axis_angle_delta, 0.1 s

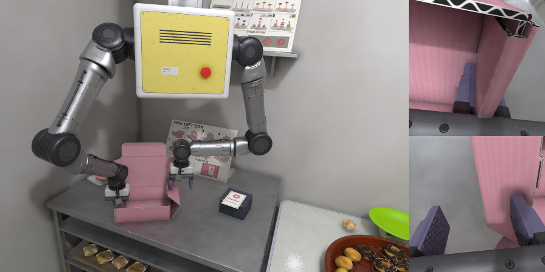R 84 -14 123, 0 0 -100, 1 100 0, 76. L 89 257 24, 0 0 -100, 1 100 0, 9. Base. Camera -911 87 722, 92 -18 -34, -17 -98 5

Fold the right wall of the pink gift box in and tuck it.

right position: 0.0 2.2 -0.7; rotation: -0.95 0.31 -0.04 0.1; gripper: 7.6
left position: -0.1 -0.2 -0.4; rotation: -0.99 0.03 -0.14 0.2; gripper: 0.7
